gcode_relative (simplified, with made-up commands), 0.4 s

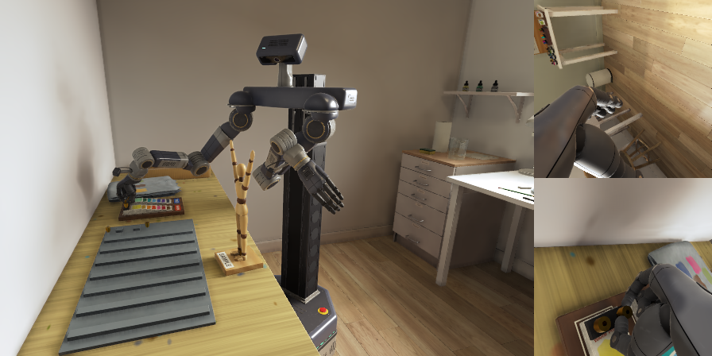R 539 -425 52, 0 0 -100, 20 -98 0, 5, tips 17 34 106, 18 61 108, 7 45 63, -10 43 56, -22 42 51. L 200 342 185, -70 29 -65, -58 -76 29, 96, tips 15 12 123, 21 -106 124, 4 -106 125, -13 -107 122, -28 -104 102. Base. Camera 1057 882 533, -70 -66 -27, -69 72 1

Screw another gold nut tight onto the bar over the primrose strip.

T1 G91 G1 X0.4 Y-1.0 Z0.0 A0.2 B0.1 C44.6 S7.7
T1 M100 (thumb) -0.1 -1.1 0.5
T1 M100 (index) -0.4 1.1 0.0
T1 M100 (middle) 0.0 -1.0 3.6
T1 M100 (ring) 0.5 -0.3 2.2
T1 M100 (little) -0.6 0.3 1.8
